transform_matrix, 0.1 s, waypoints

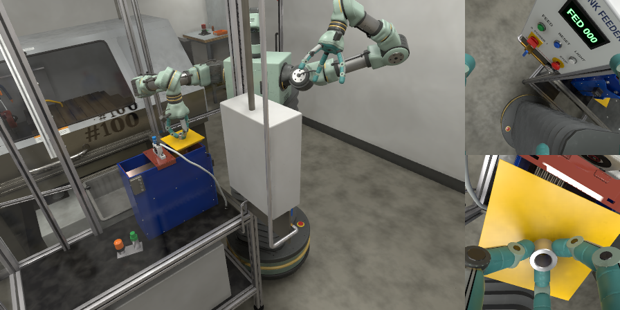R 453 -169 390, 1 0 -100, -52 -86 0, 20, tips 0 -18 144, 17 10 145, -15 8 145. L 270 344 616, 55 -18 -81, 58 -61 54, 142, tips 0 82 147, 71 -41 147, -71 -41 147. Base. Camera 1364 586 1001, -73 -42 -53, -44 89 -9
right matrix: 0.855 -0.518 0.007 0.453 -0.518 -0.855 -0.003 -0.169 0.008 -0.001 -1.000 0.390; gripper: 0.020; thumb: 0.000 -0.018 0.144; index: 0.017 0.010 0.145; middle: -0.015 0.008 0.145
left matrix: 0.596 0.582 0.553 0.270 0.769 -0.612 -0.185 0.344 0.231 0.535 -0.812 0.616; gripper: 0.142; thumb: 0.000 0.082 0.147; index: 0.071 -0.041 0.147; middle: -0.071 -0.041 0.147
base: 0.000 0.000 0.000

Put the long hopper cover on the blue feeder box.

right matrix: 0.822 -0.568 0.040 0.456 -0.569 -0.821 0.051 -0.170 0.004 -0.065 -0.998 0.372; gripper: 0.006; thumb: 0.000 0.008 0.129; index: -0.016 -0.009 0.118; middle: 0.016 -0.010 0.121
left matrix: 0.597 0.581 0.553 0.270 0.767 -0.616 -0.179 0.344 0.237 0.531 -0.814 0.616
base: 0.000 0.001 0.001
